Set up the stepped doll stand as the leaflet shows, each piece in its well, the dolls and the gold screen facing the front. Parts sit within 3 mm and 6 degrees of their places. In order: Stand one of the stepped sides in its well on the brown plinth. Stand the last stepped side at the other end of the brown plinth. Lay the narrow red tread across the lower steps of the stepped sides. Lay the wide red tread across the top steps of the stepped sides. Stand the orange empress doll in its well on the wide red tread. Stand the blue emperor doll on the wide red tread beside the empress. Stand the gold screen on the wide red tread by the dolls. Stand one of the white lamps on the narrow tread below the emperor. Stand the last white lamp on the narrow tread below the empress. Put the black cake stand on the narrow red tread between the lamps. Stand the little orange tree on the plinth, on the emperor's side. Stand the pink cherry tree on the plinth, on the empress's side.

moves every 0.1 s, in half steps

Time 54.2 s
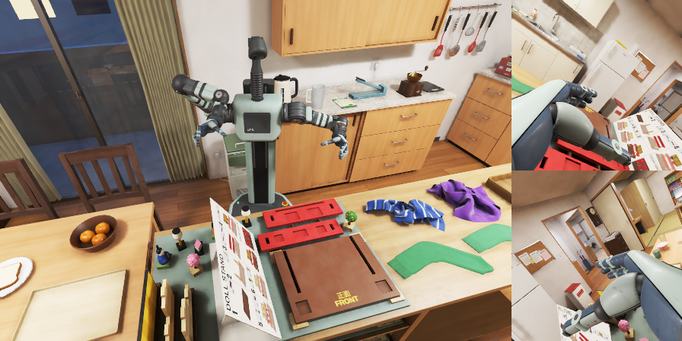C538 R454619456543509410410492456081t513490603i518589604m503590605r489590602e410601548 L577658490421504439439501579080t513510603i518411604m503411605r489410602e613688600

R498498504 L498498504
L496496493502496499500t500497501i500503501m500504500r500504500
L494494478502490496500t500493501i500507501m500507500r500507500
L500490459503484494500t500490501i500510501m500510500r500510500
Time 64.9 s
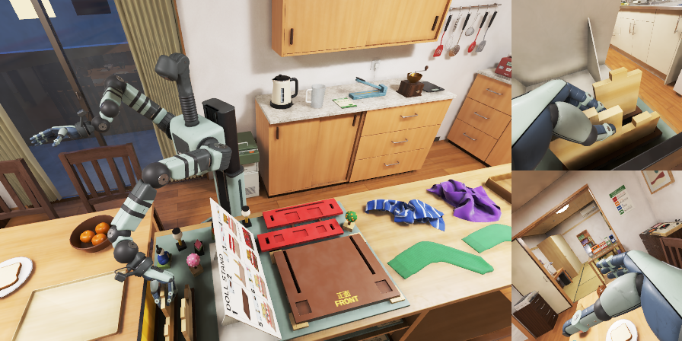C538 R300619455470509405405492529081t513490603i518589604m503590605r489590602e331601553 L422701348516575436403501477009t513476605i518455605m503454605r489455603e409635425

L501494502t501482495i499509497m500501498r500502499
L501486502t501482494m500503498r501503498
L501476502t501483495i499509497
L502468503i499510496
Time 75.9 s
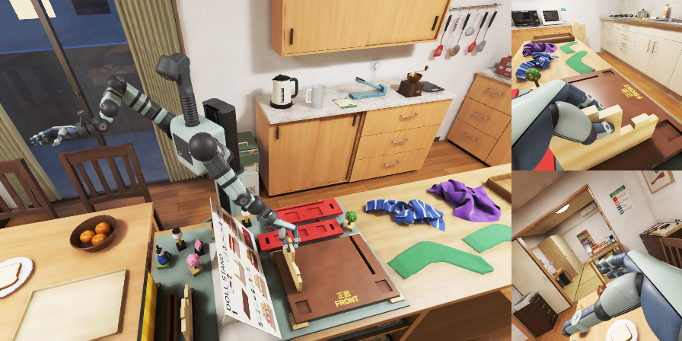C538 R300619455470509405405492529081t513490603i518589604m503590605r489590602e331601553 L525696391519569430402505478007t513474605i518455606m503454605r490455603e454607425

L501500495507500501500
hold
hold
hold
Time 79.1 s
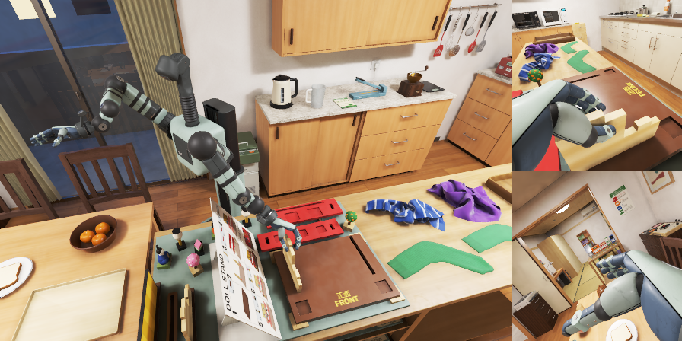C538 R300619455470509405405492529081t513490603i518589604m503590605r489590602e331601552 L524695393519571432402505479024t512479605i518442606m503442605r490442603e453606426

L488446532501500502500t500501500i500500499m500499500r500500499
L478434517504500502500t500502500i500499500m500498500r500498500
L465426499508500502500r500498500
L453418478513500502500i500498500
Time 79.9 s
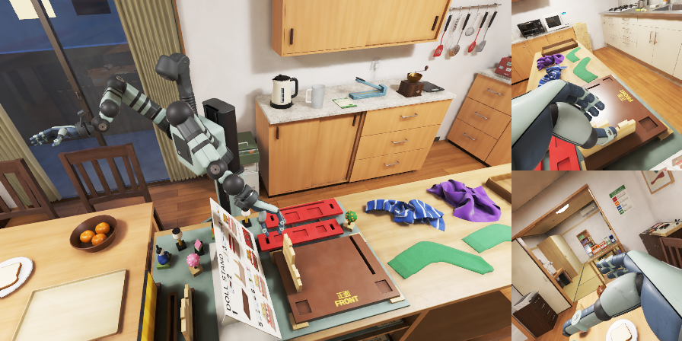C538 R300619455470509405405492529081t513490603i518589604m503590605r489590602e331601552 L506665385517581443403504478028t512481605i518440605m503440605r490440602e433592450

L431434447512500505500
L426444448509500504500
L421452446509500504500
L414462446508500502500
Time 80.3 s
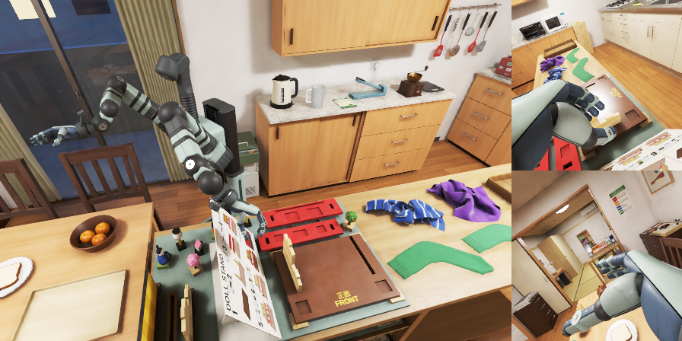C538 R300619455470509405405492529081t513490603i518589604m503590605r489590602e331601552 L490654373514585449402503478028t512481605i518440605m503440605r490440602e426593454

L409470446506500503500
L409480448505500501500
L407488449504500502500
L405498450
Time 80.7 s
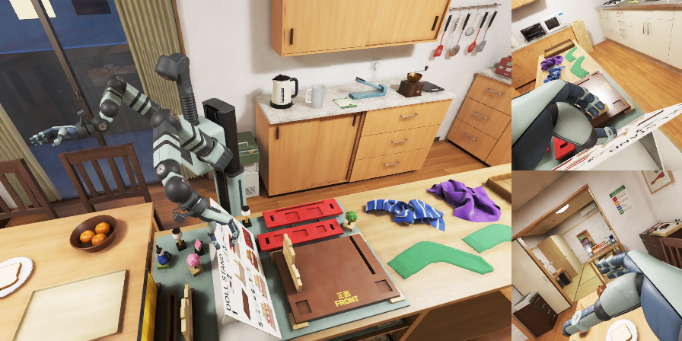C538 R300619455470509405405492529081t513490603i518589604m503590605r489590602e331601553 L469650362513587452402503478028t512481605i518440605m503440605r490440602e419598450

L406508452
L409524457498498501500
L412540463
L421560471496500500500
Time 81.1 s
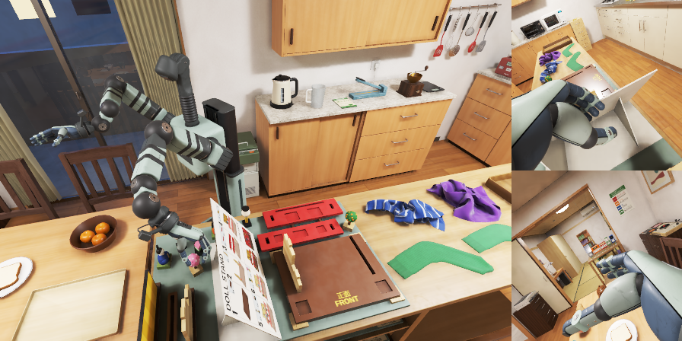C538 R300619455470509405405492529081t513490603i518589604m503590605r489590602e331601553 L450657353513586452403502477028t512481605i518440605m503440605r490440602e414606444

L432576481
L446590489494500501500
L457596492493500499500e472548479
L469596494493500499500e474550478
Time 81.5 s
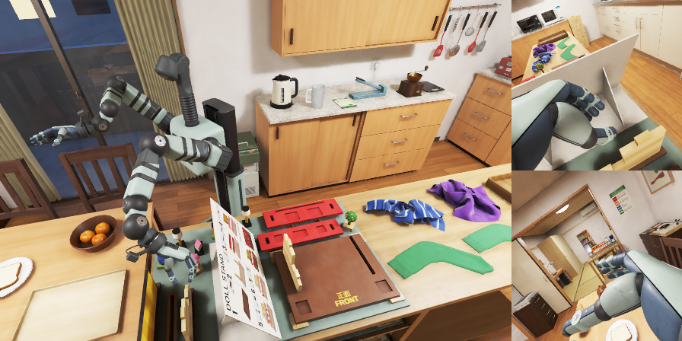C538 R300619455470509405405492529081t513490603i518589604m503590605r489590602e331601553 L439676350514584448403502477028t512481605i518440605m503440605r490440602e408614440

L478590494493500499500
L488570495
L495546496497500499500
L499522498
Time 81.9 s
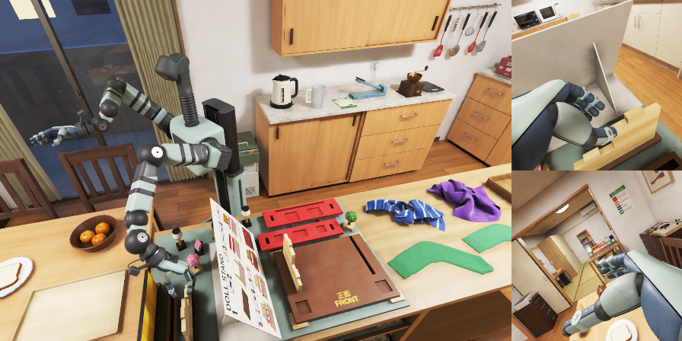C538 R300619455470509405405492529081t513490603i518589604m503590605r489590602e332601553 L436690349514583446403502477028t512481605i518440605m503440605r490440602e406622436

hold
hold
hold
L506514494498500501500
L508530486
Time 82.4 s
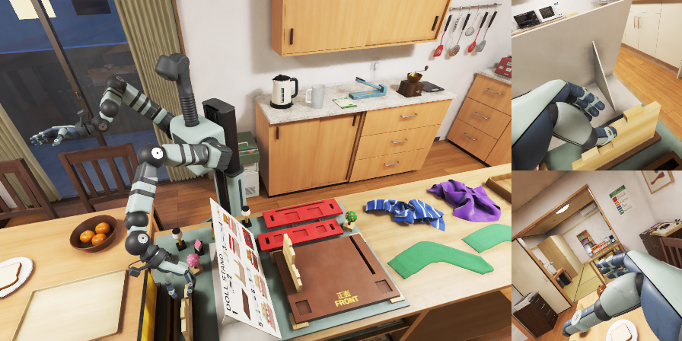C538 R300619455470509405405492529081t513490603i518589604m503590605r489590602e332601553 L437691348514582445403501477028t512481605i518440605m503440605r490440602e406623435

L510544481498502501500
L509544479t500498500i500501500m500502500r500502500
L509540483t500494500i500505500m500505500r500505500
L506530487m500505500r500505500
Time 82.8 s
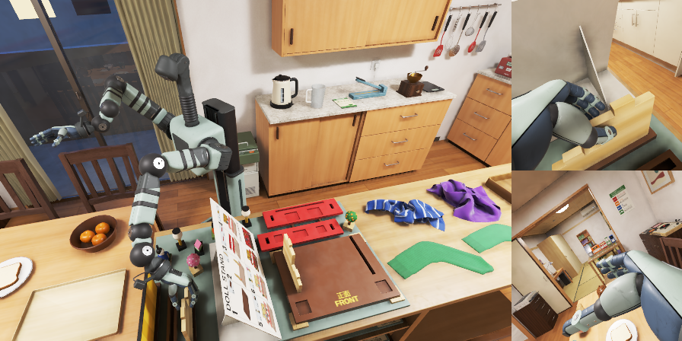C538 R300619455470509405405492529081t513490603i518589604m503590605r489590602e331601553 L438700344513582444403501478024t512479605i518442605m503442605r490442602e407630430

L503516494t500495500i500505500m500505500r500506500
Lt500496500i500505500m500505500r500506500
Lt500496500i500505500m500505500r500506500
Lt500495500i500505500m500506500r500506500
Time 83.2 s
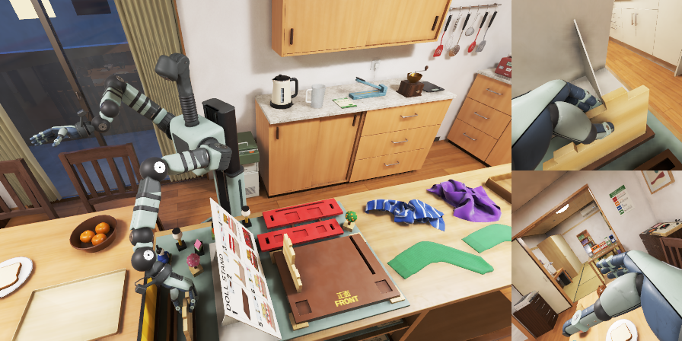C538 R300619455470509405405492529081t513490603i518589604m503590605r489590602e332601553 L439702343513582444402501478012t513473605i518448605m503449606r490449602e407632428

Lt500495500i500505500m500506500r500506500
Lt500500499i500505500m500504500r500501499
L501500502t501494498i500502499m500501499r500502499
Lt501488496i500503498m500502498r500502499
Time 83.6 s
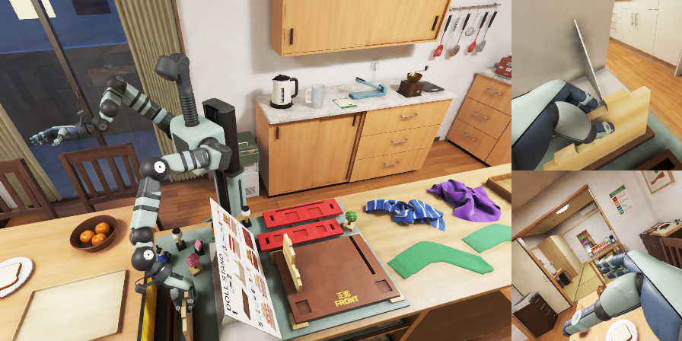C538 R300619455470509405405492529081t513490603i518589604m503590605r489590602e332601553 L439702343513582444402501478009t512474605i518452606m503452606r489452602e407632428

Lt502482494i500505497m501503498
L501498502i499507497
L501490502t501485495r501503499
L501480502m500504498r501504498
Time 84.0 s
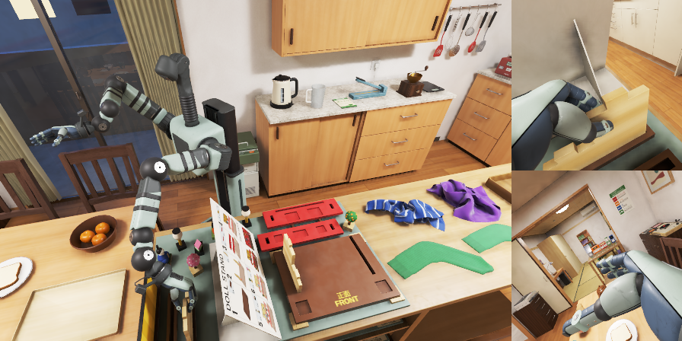C538 R300619455470509405405492529081t513490603i518589604m503590605r489590602e332601553 L439702343513582445402501478007t513471604i517451605m504451606r489452603e408631428

L499470503
L500466504i500507498
L502470503
L502478503r500501500
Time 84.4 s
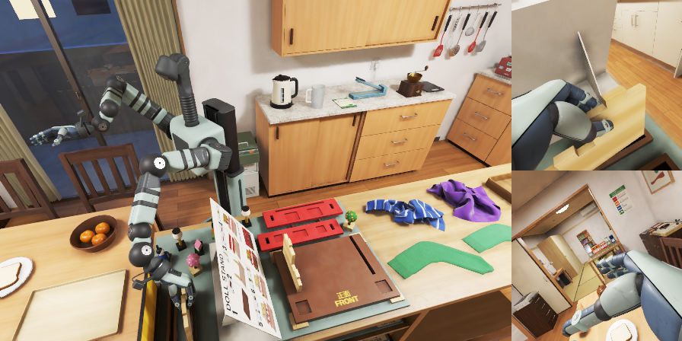C538 R300619455470509405405492529081t513490603i518589604m503590605r489590602e332601553 L439697343513582444402501478007t513471604i517451605m503452605r490453602e408628430

L501486502
hold
hold
hold
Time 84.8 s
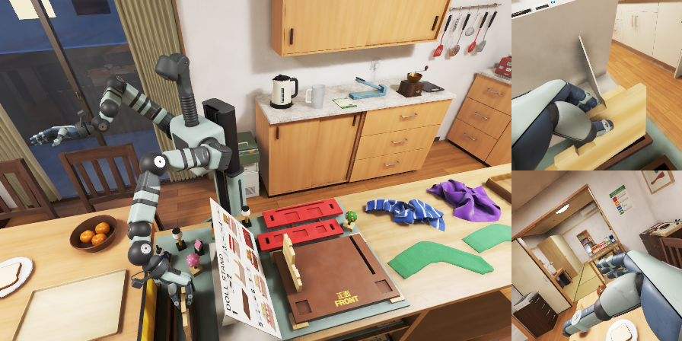C538 R300619455470509405405492529081t513490603i518589604m503590605r489590602e332601553 L439695343513582444402501478007t513471604i517451605m503452605r490453602e408627430

L499486503500506500500
L498472501500512500500
L496456498500522500500t500486495i500508497r500503499
L497444495500530500500
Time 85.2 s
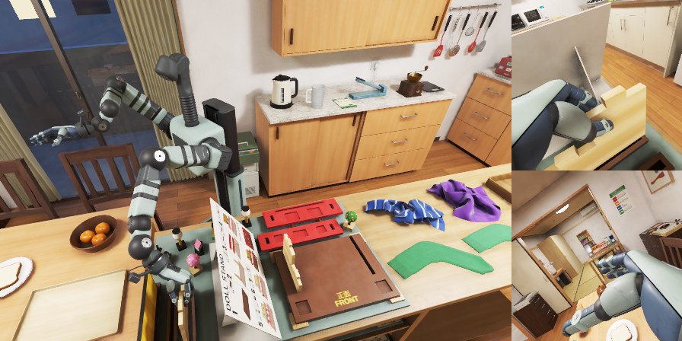C538 R300619455470509405405492529081t513490603i518589604m503590605r489590602e332601553 L438689342507582444401501489007t513471604i518451605m503452605r489453602e408623432

L496438493498534501500e504458528
L496438493498536501500
L493440492500538500500
L495442491500538500500
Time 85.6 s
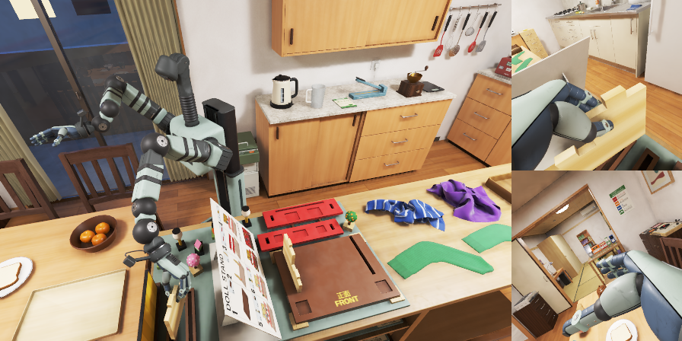C538 R300619455470509405405492529081t513490603i518589604m503590605r489590602e332601553 L436676340492582444401501516007t513471604i518451605m503452605r489453602e410614438

L495444491500538500500
L495446491500536500500
L494446490501536502500
L494446490501538502500
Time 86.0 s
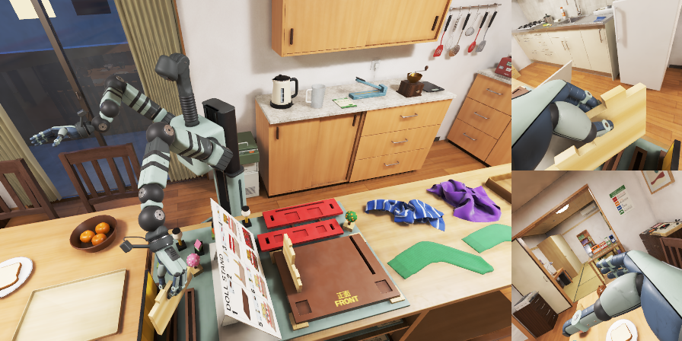C538 R300619455470509405405492529081t513490603i518589604m503590605r489590602e331601553 L434665337477582448409500541007t513471604i518451605m503452605r489453602e416606442

L494446490500538500500
L494448490498538501500
L494446490498538501500
L494448490500538500500
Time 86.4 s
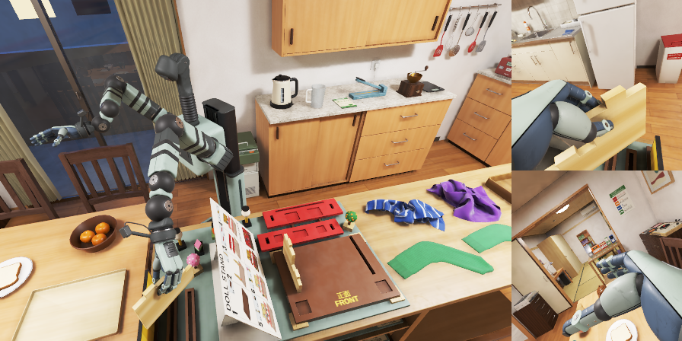C538 R300619455470509405405492529081t513490603i518589604m503590605r489590602e331601553 L432655335464582456424500565007t513471604i518451605m503452605r489453602e425600443

L494448490500536500500t499486495
L491446489501536502500
L491444489501538502500
L493442488500538500500
